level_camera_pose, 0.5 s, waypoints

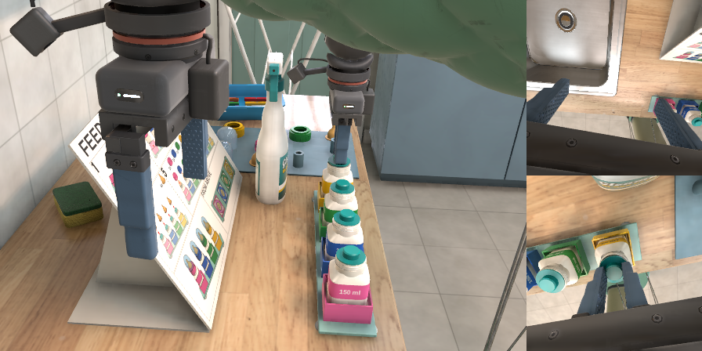R 142 404 836, 0 100 0, 6 0 100, 21. L -68 223 369, 0 100 0, 20 0 98, 110. Base. Camera 1430, 1 48 88, 100 -2 0
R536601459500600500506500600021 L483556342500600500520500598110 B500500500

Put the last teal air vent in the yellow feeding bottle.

R536602459500600500506500600036
